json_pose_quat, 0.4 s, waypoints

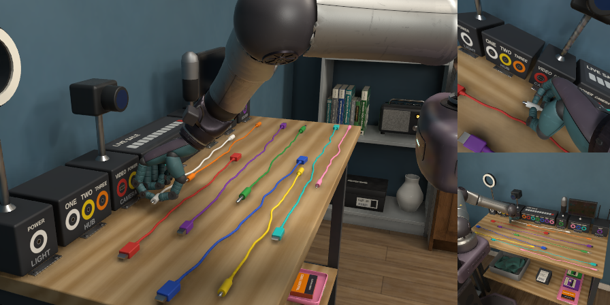R 607 44 813, -2 31 -95, 100 7 1, 0, tips 18 35 106, 19 56 107, 6 44 69, -10 40 62, -21 40 56. Base. Camera 184 775 1196, 33 -89 -32, -94 -35 0
{"arm": {"position": [0.607, 0.044, 0.813], "rotation": [0.114, -0.673, -0.722, -0.110], "gripper": 0.000, "thumb": [0.018, 0.035, 0.106], "index": [0.019, 0.056, 0.107], "middle": [0.006, 0.044, 0.069], "ring": [-0.010, 0.040, 0.062], "little": [-0.021, 0.040, 0.056]}, "base": [0.000, 0.000, 0.000]}

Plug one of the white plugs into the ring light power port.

{"arm": {"position": [0.604, 0.115, 0.844], "rotation": [0.080, -0.831, -0.536, -0.124], "thumb": [0.019, 0.046, 0.099], "index": [0.021, 0.045, 0.101], "middle": [0.006, 0.044, 0.064], "ring": [-0.010, 0.040, 0.058], "little": [-0.021, 0.040, 0.053]}}
